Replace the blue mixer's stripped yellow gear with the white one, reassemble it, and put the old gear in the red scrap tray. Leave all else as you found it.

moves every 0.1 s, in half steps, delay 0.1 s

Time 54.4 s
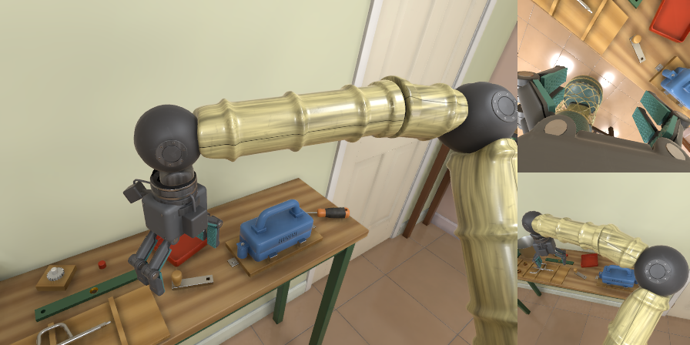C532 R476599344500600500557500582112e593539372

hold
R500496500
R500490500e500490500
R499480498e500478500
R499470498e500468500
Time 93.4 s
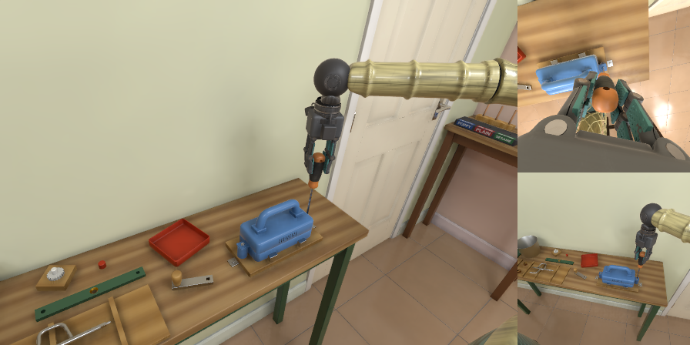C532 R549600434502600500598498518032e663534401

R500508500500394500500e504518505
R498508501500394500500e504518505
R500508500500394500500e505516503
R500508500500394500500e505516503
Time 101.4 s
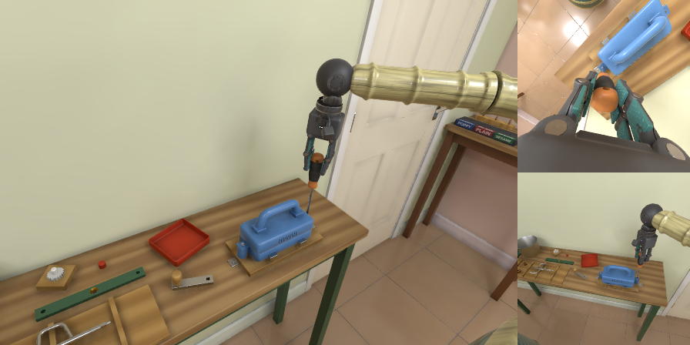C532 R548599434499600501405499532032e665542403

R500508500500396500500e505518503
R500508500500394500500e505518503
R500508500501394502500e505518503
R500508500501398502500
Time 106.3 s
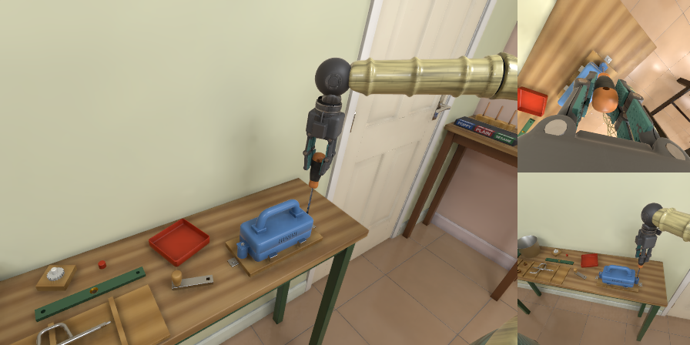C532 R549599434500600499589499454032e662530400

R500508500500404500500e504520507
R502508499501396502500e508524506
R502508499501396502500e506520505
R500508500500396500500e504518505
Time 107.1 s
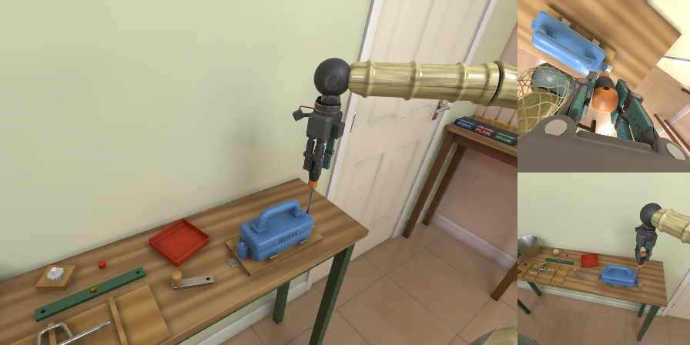C532 R548599434502600501557499582032e663536402

R501508502500394500500e505516503
R501508502500396500500e505516503
R500508500500396500500e505514503
R500508500500394500500e505514503
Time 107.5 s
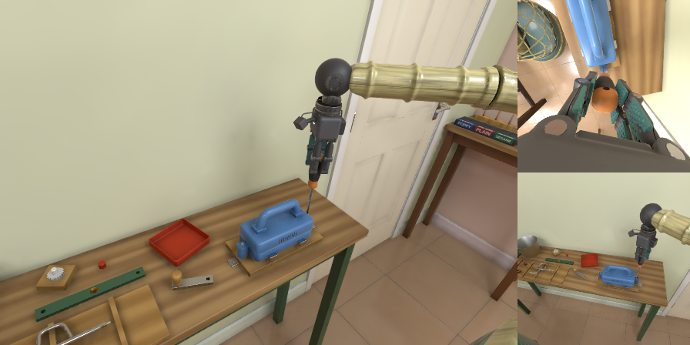C532 R548599434501600501483499599032e664539402

R500508500500394500500e505516503
R500508500500396500500e505516503
R500508500500396500500e505516503
R500508500500394500500e505516503
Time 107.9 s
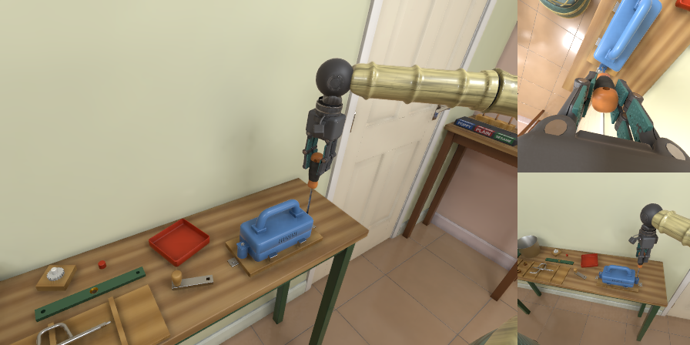C532 R548599434500600502419499558032e665541403

R500508500500394500500e505516503
R500508500500396500500e505514503
R500508500500396500500e505514503
R500508500500394500500e502510501
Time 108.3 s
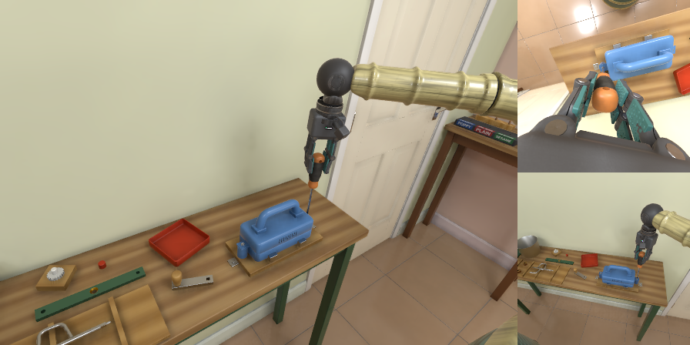C532 R548599434499600501401499484032e665544404

R500508500500398500500e502510501
R500508500500412500500e502510501
R500508500500430500500e502508501
R500508500501460502500e502510501
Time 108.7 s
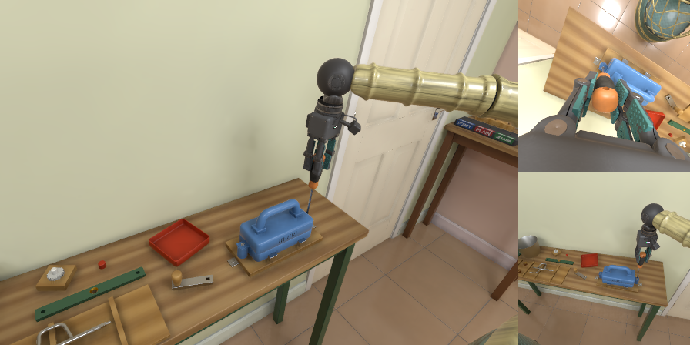C532 R548599434499600500437499422032e665545404

R500508500500486500500
hold
hold
R500498500
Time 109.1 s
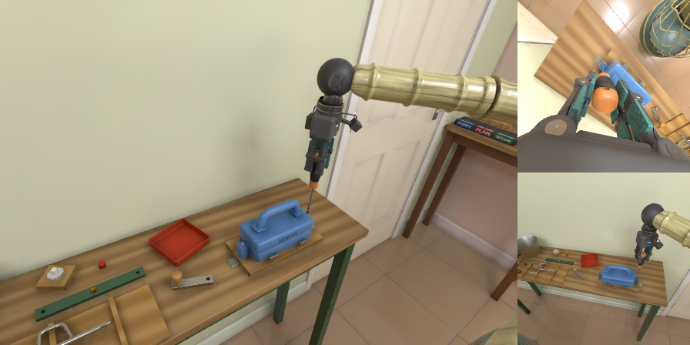C532 R548599434499600500452499412032e665546404

R501490502500504500500
R501488502500526500500
R498492499502554499500
R497496497500578500500
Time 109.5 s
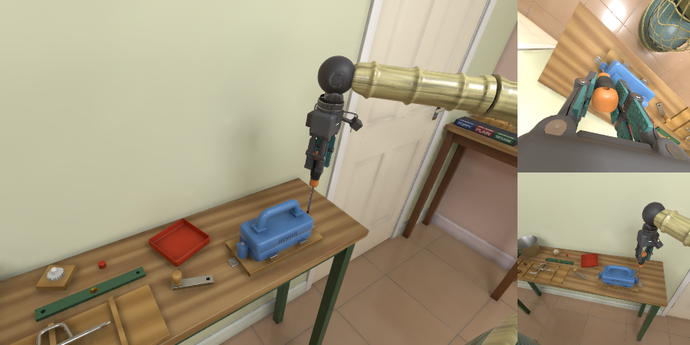C532 R549598434499600500440499420032e666546404

R499498498500594500500e501496498
R500498500500602500500
R500500500500604500500
R499498498500604500500e499490498
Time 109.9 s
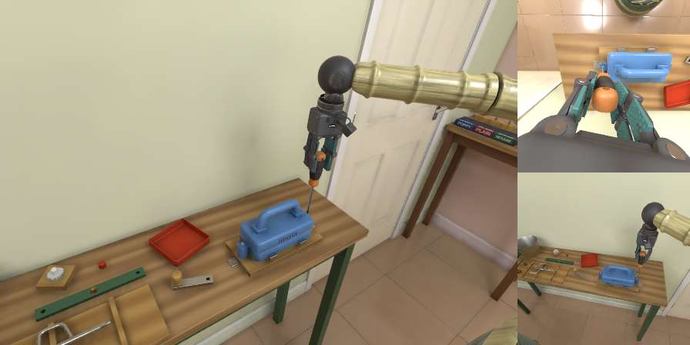C532 R549598434498600501402499478032e666544403

R499498498500604500500
R499498498500602500500
R499498498500604500500e496492499
R498498499500604500500
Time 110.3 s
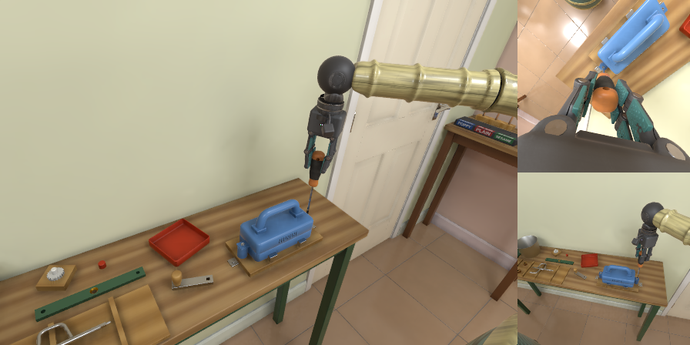C532 R549598434499600502415499553032e665541403

R498498499500604500500
R499498498500604500500e495486497
R499498498499604498500
R500500500499602498500
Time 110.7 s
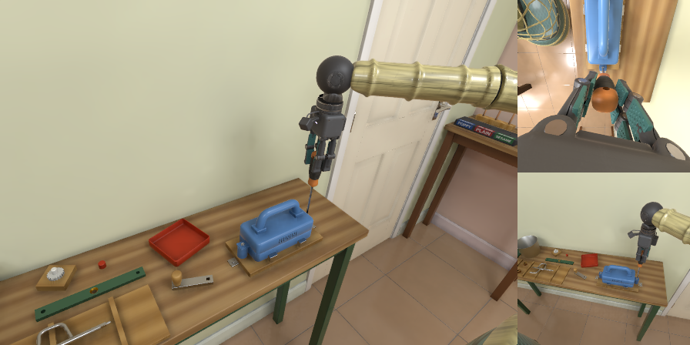C532 R549598434500600502477499597032e665539402

R498498501500602500500e497488497
R499498498500604500500
R499498498500604500500e498492499
R498498499500604500500
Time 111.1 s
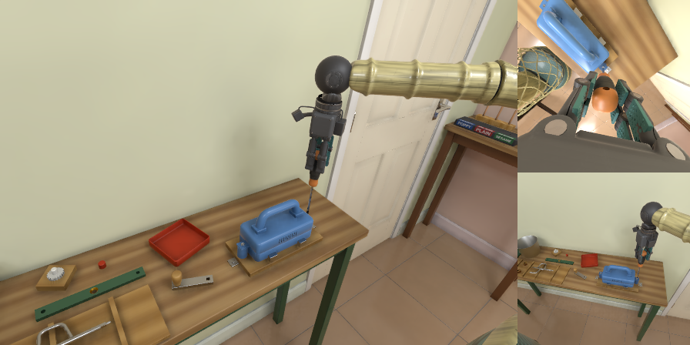C532 R549598434501600501552499585032e663535401

R498500499500604500500
R499498498500602500500e498484494
R501498498500602500500
R499498498500604500500e498486494
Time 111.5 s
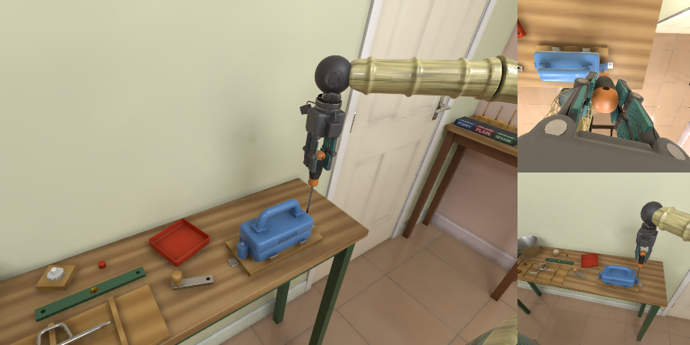C532 R549598434501600499597499524032e663532401

R498498499500602500500
R498498499500586500500e499488496
R499498498500566500500
R499498498500538500500
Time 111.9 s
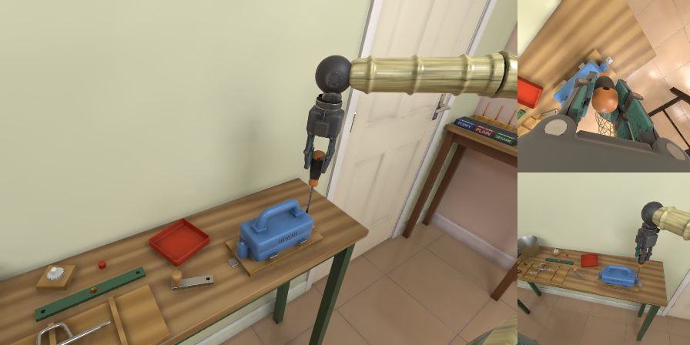C532 R548598434500600499590499457032e662529399

R499498498500514500500
hold
hold
R500504500
R500508500
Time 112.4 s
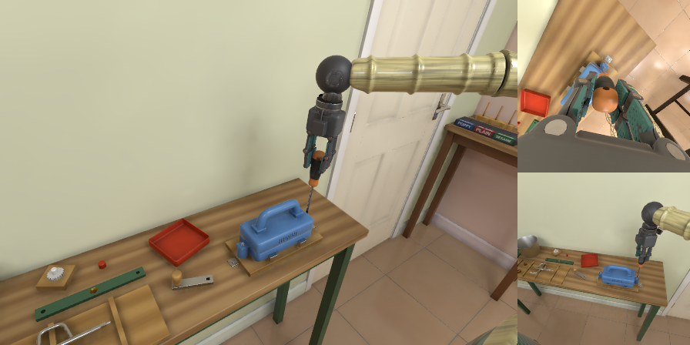C532 R548598434500600499585500447032e662528399

R499510498
R498508499500496500500
R498508499500474500500e501512504
R500508500500446500500e504518505
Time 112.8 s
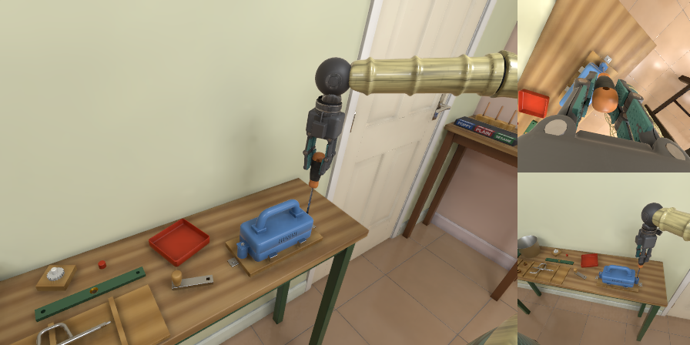C532 R549599434501600499585499447032e662528399

R500508500501422502500e506518505
R500508500501404502500e504520507
R500508500500396500500e504522507
R500508500500394500500e504518505
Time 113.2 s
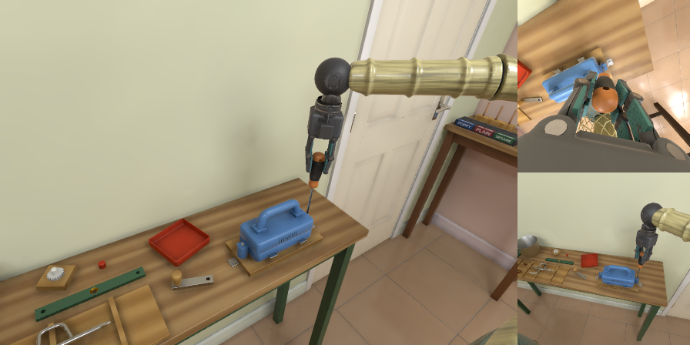C532 R549599434501600499600499498032e662531400

R500508500500396500500e504518505
R500508500500396500500e504522507
R501508502500394500500
R501508502500394500500
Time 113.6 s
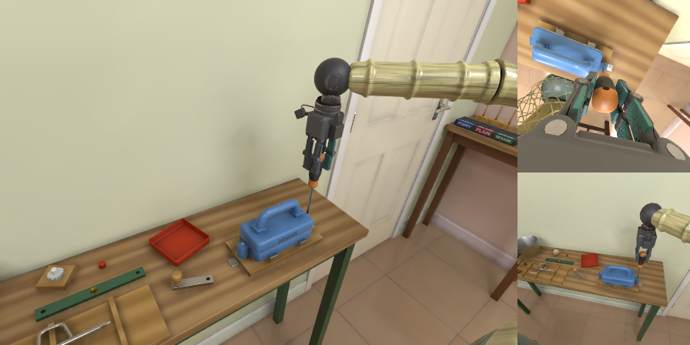C532 R548599434502600501572499569032e663535402

R500508500500396500500e505514503
R500508500500394500500e506520505
R500508500500394500500e506520505
R500508500500396500500e505516503
